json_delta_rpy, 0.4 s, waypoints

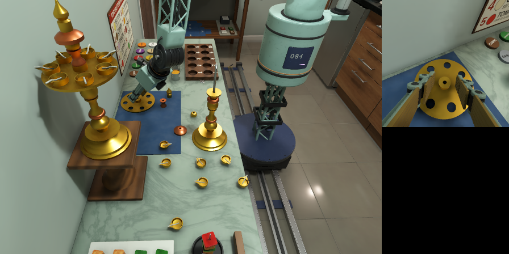R 288 -787 49, -37 -49 -79, -81 59 1, 54. Camera 1197 -564 726, -71 2 -70, 2 100 1

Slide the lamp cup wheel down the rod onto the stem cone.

{"arm": {"position": {"x": -2.3, "y": -4.5, "z": -8.2}, "rotation": {"roll": -0.4, "pitch": -0.2, "yaw": 0.5}, "grip": 0.05}}
